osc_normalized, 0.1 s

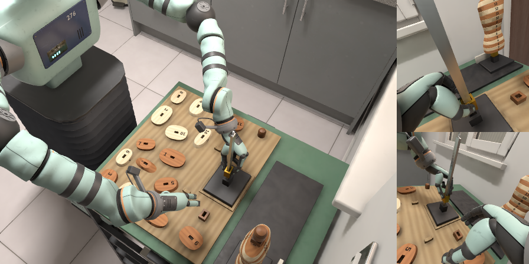R 597 -159 135, -23 39 -89, 86 51 0, 68, tips 13 -1 105, 18 79 106, 4 80 105. L 657 4 105, 2 -44 -90, -100 -4 0, 6, tips 15 -26 104, 14 -51 106, 5 -37 53. Base. Camera 856 -448 983, -32 48 -82, 83 55 -1

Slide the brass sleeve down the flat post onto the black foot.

[0.000, 0.000, 0.000, 0.000, 0.000, 0.000, -0.69, 0.000, 0.000, 0.000, 0.000, 0.000, 0.000, 0.000, 0.000, 0.000, -0.001, 0.000, -0.032, 0.000, 0.000, 0.000, 1.00, 0.000, 0.000, 0.000, 0.000, 0.000, 0.000, 0.000, 0.000, 0.000, 0.000, 0.000, 0.000]
